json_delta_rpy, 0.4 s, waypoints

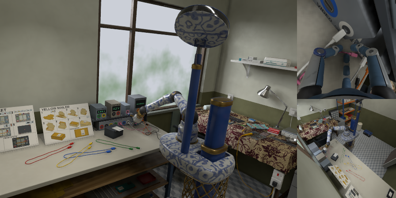R 752 -24 20, 65 -8 -75, 26 -91 32, 23, tips 0 -19 146, 17 10 147, -17 10 147. Base. Camera -876 1146 818, 75 -61 -26, -61 -79 9

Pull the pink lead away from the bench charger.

{"arm": {"position": {"x": -1.0, "y": -1.0, "z": -2.2}, "rotation": {"roll": -0.3, "pitch": 0.1, "yaw": -0.1}, "grip": 0.05, "thumb": {"thumb_x": 0.0, "thumb_y": 8.3, "thumb_z": 0.3}, "index": {"index_x": -7.2, "index_y": -4.2, "index_z": 0.1}, "middle": {"middle_x": 7.4, "middle_y": -4.3, "middle_z": 0.1}}, "base": {"forward": 0.0, "left": -0.1, "turn_left": 0.0}}
